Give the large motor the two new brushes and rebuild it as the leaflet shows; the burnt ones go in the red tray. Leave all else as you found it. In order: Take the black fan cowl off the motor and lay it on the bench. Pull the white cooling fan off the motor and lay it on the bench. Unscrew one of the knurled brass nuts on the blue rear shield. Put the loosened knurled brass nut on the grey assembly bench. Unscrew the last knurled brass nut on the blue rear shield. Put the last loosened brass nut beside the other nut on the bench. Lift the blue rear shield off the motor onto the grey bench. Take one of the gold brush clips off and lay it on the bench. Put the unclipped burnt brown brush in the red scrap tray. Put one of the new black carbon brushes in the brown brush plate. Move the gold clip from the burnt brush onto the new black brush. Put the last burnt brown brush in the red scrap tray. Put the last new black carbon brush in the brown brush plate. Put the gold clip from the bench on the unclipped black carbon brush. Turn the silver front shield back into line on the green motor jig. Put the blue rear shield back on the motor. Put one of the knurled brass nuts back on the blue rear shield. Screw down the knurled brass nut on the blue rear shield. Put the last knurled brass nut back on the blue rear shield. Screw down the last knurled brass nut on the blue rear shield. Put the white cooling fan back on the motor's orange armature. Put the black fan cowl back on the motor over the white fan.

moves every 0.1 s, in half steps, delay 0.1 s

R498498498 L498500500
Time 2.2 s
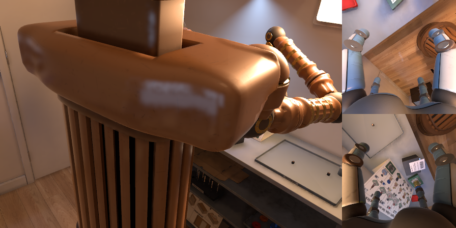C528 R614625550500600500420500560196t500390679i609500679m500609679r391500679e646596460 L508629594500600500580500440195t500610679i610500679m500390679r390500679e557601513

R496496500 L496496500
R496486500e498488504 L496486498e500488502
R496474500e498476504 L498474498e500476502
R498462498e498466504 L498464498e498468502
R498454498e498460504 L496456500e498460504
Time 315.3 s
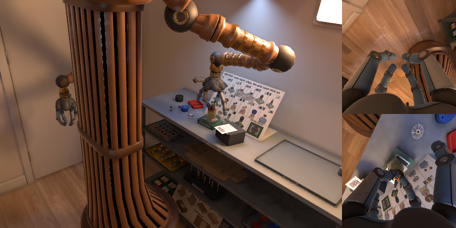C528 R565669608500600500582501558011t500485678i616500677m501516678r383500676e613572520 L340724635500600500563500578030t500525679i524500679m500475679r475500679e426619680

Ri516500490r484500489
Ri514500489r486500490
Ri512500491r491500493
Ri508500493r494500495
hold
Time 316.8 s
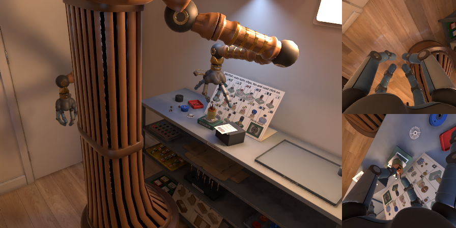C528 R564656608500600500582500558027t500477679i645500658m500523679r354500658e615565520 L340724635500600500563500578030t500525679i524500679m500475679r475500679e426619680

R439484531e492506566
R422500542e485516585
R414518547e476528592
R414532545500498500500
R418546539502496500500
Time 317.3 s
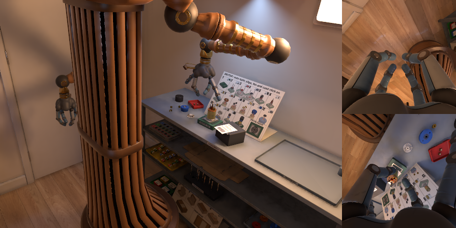C528 R548653618500600499582501558032t500475679i645500658m500526679r354500658e612568538 L340724635500600500563500578030t500525679i524500679m500475679r475500679e426619680

R425554538502494500500
R426558538502494500500e456544570
R425558538502496500500e452540570
R425558538502496500500e448542564
R426558538502494500500e445542559
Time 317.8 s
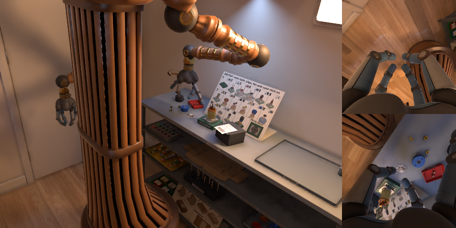C528 R526668630500600499579501561032t500474679i645500658m500526679r354500658e600580560 L340724635500600500563500578030t500525679i524500679m500475679r475500679e426620680

R429556536e445538556
R435550533502496500500e448532548
R450538524e459524535
R467526515504498502500
R485512507
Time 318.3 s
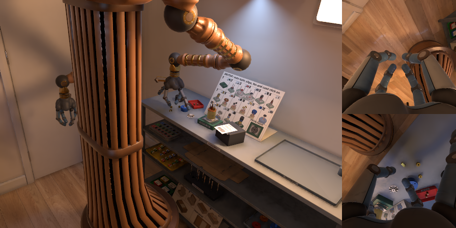C528 R508683640501600498577501564032t500474679i645500658m500526679r354500658e586590575 L340724635500600500563500578030t500525679i524500679m500475679r475500679e426619680

R496502500
hold
hold
R500498498
hold
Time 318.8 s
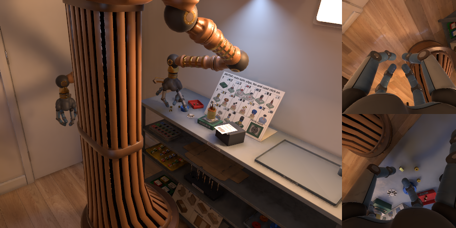C528 R506684641499600500577501564032t500474679i645500658m500526679r354500658e584591575 L340724635500600500563500578030t500525679i524500679m500475679r475500679e426619680

hold
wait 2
R500512502
R501528508500498498500
R501538508
R501538506e486512505
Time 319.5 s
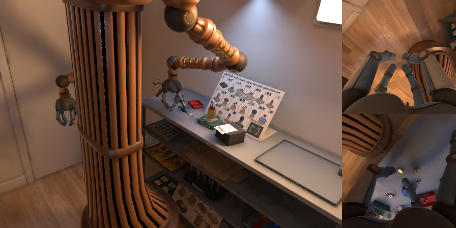C528 R507689643500600500576500565032t500474679i645500658m500526679r354500658e583592576 L340724635500600500563500578030t500525679i524500679m500475679r475500679e426619680

R500530502e492508503
R500520498
hold
hold
hold
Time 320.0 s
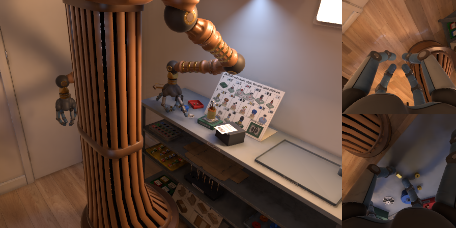C528 R507695643500600500576500565032t500474679i645500658m500526679r354500658e581595576 L340724635500600500563500578030t500525679i524500679m500475679r475500679e426620680

hold
Rt500505500m500495500
hold
Rt500505500m500495500
Rt500505500m500495500
Rt500505500m500495500
Rt500505500m500495500
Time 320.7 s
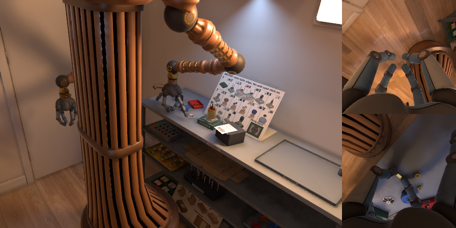C528 R507695643500600500576500565020t500481679i645500658m500520679r354500658e581595576 L340724635500600500563500578030t500525679i524500679m500475679r475500679e426620680

Rt500505500m500494500
Rt500502499m500496498
R500500498t500507495i497500503m500489493r504500504
Rt500511492i494500505m500483489r508500506
Rt500512492i492500506m500483489r508500506
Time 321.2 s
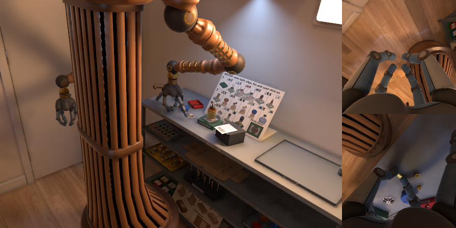C528 R507695643500600500576500565013t500484679i645500658m500516679r355500658e581595576 L340724635500600500563500578030t500525679i524500679m500475679r475500679e426620680

Rt500512493i492500506m500483490r508500506
Ri492500506r508500506
Ri492500505r508500505
Ri492500505r508500505
R498494498i492500505r508500505
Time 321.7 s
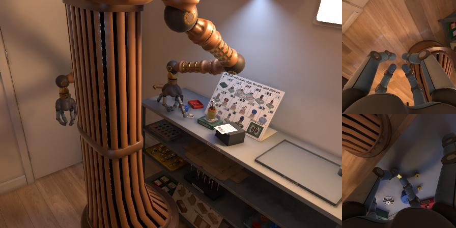C528 R507695643500600500576500565011t500485678i633500668m500516678r369500669e581595576 L340724635500600500563500578030t500525679i524500679m500475679r475500679e426620680

R498484498i492500505r508500505
R500470496i492500504r509500505
R502456496i492500504
R513446487i493500504r505500502e525474494
R531442471500502500500e540468477
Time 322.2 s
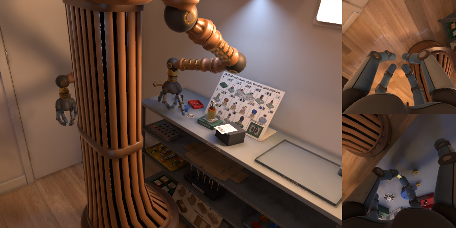C528 R507689643500600500576500565011t500485678i620500674m500516678r381500676e582593576 L340724635500600500563500578030t500525679i524500679m500475679r475500679e426620680

R546440454500504500500r503500501e552468458
R559440445498504500500e557468447
R563440441498504502500e557466439
R563440439498506500500e556462435
R563440439498506500500e552460434
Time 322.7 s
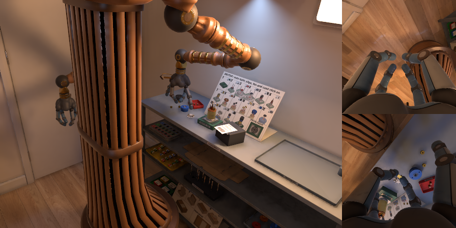C528 R519672631500600501578500563011t500485678i616500677m500516678r384500677e597584563 L340724635500600500563500578030t500525679i524500679m500475679r475500679e426620680

R563440441498504500500e548458432
R567442444498504500500e547456426
R573446446498504500500e543454421
R581454451498504500500e537454419
R590462458e531454418
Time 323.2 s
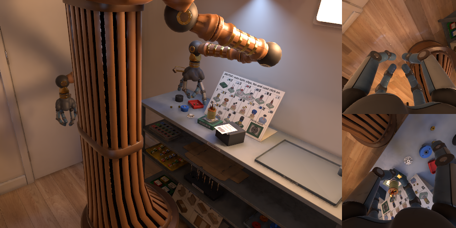C528 R537657616500600501580500559011t500485678i616500677m500516678r385500677e610572542 L340724635500600500563500578030t500525679i524500679m500475679r475500679e426620680

R593472464498502500500e525458422
R591482472e518464429
R580488483e510472449
R559494489e507478466
R535498493e504488482
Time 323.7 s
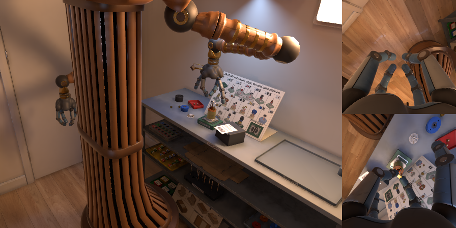C528 R561650607499600500581500558011t500485678i616500677m500516678r385500677e616562520 L340724635500600500563500578030t500525679i524500679m500475679r475500679e426619680

R514498497500502498500e501498494
hold
R498500498
hold
hold
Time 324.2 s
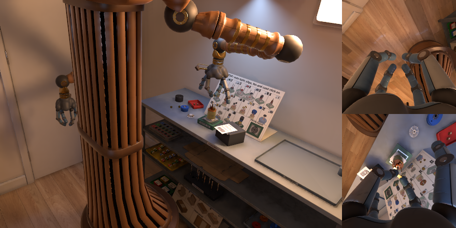C528 R566650607500600500582500557011t500485678i616500677m500516678r385500677e617561518 L340724635500600500563500578030t500525679i524500679m500475679r475500679e426619680

hold
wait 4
R496518502
R493540507
R496560506
R498566502e489534509
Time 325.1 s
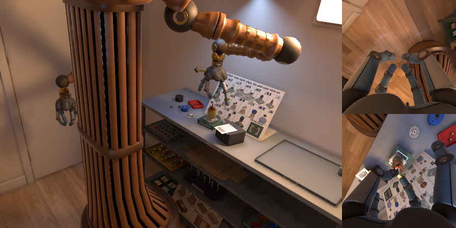C528 R565654608500600500582500557011t500485678i616500677m500516678r385500677e616564519 L340724635500600500563500578030t500525679i524500679m500475679r475500679e426619680

R500554498e491524507
R500534498
R500516498
R498504496
hold
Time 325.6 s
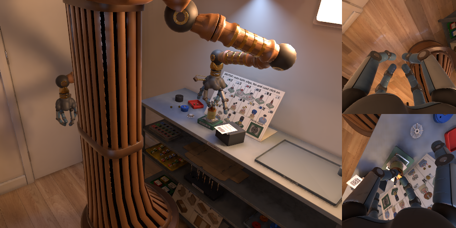C528 R565667608500600500582500557011t500485678i616500677m500516678r385500677e614570520 L340724635500600500563500578030t500525679i524500679m500475679r475500679e426619680

hold
R498502498
R498506498
hold
R498502496t500513493m500482490
